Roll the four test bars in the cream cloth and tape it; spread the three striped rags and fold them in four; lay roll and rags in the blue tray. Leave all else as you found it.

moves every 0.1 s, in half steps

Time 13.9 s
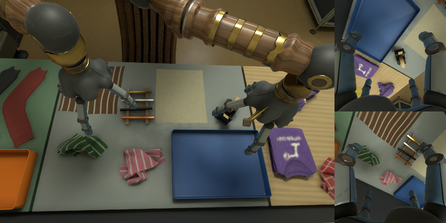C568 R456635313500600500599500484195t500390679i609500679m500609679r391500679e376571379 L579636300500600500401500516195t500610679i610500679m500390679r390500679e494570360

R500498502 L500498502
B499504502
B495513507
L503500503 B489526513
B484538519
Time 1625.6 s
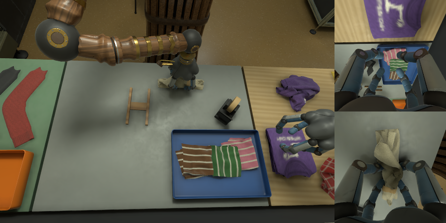C568 R532697369501600500571499570058t500462678i539501679m501540679r462499678e435600340 L626655289483598499570512429057t500539679i539500679m500462679r461500679e683550376

R497492501
R497488501
R497484501
R499482502t500497500i502500500m500502500r496500500
R499482502t500494500i504500500m500505500r494500500
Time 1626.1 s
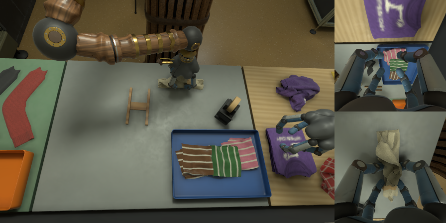C568 R532693369501600500571499570060t500460678i540500679m500540679r461500678e435599340 L626655289483598499570512429057t500539679i539500679m500462679r461500679e683550377

R499482502m500504500
R497482501
R497488501m500501500
hold
hold
L498498506m500499500
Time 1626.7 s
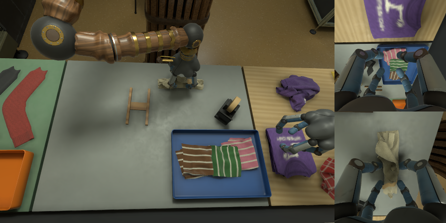C568 R532690369501600500571499570068t500456678i543500679m500544679r457500678e434598339 L626655289483598499570512429057t500539679i539500679m500462679r461500679e683550377

L492496518t500506500i506500500m500493500r494500500e500494500
L488492534499500502500t500511500i511500500m500489500r489500500e509490515
L484490550500500504500e515494526
L479490561500500504500e517496531
L476492568500500504500e520496536
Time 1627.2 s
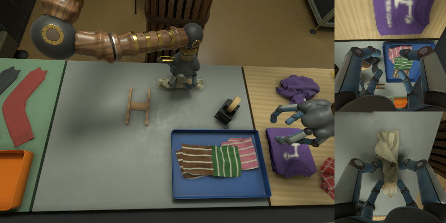C568 R532690369501600500571499570068t500456678i543500679m500544679r457500678e434598339 L623654297481598499570513429077t500549679i549500679m500452679r451500679e687547383

L474490574500500506500e519498538
L472490577501500507500e521498543
L471494579501500507500e519500543
L471496575e518498540
L472498573500502504500e516502539
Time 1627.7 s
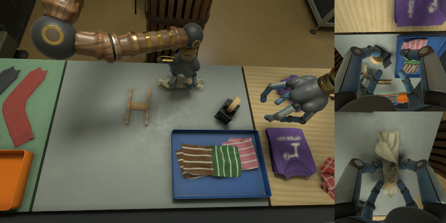C568 R532690369501600500571499570068t500456678i543500679m500544679r457500678e434597339 L616653317476597499569516430079t500550679i550500679m500451679r450500679e693545395

L472502573501502509500e517510544
L474506574502500512500e517518548
L473510575501500513500e514526549
L470516578501500513500e516528554
L469520580501500513500e511532552
